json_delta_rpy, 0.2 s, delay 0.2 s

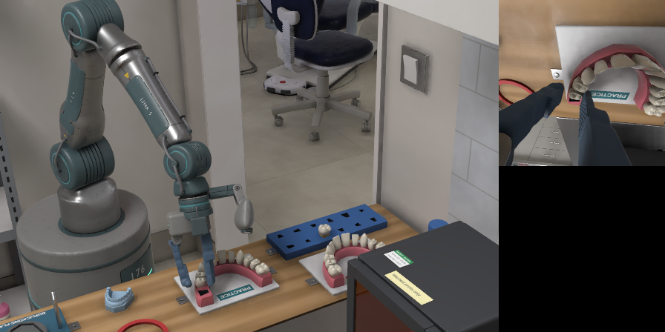R 508 -239 39, 26 -30 -92, 80 60 3, 31. Camera 1175 -1348 958, -40 80 -46, 90 43 -4

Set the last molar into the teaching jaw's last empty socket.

{"arm": {"position": {"x": 0.2, "y": 0.5, "z": 21.9}}}
